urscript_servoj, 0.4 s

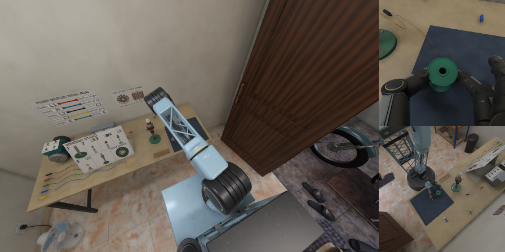R joints -13 78 -17 117 -9 -67 108, 717 -8 43, 78 10 -62, 13 -99 0, 20, tips 0 -23 175, 30 94 177, 0 20 178, -30 103 173. Torso joints 750. Base. Camera 9 172 1092, 57 -26 -78, -42 -91 0
servoj([-0.2326, 1.3534, -0.2904, 2.0379, -0.1524, -1.1613, 1.8784])
rq_move(222)
set_thumb([0.000, -0.023, 0.175])
set_index([0.030, 0.094, 0.177])
set_middle([0.000, 0.020, 0.178])
set_ring([-0.030, 0.103, 0.173])
set_torso([0.750])
set_base([0.000, 0.000, 0.0000])

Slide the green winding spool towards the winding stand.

servoj([-0.2309, 1.3537, -0.2907, 2.0383, -0.1544, -1.1621, 1.8793])
rq_move(227)
set_thumb([0.000, -0.033, 0.175])
set_index([0.030, 0.116, 0.164])
set_middle([0.000, 0.027, 0.177])
set_ring([-0.030, 0.119, 0.161])
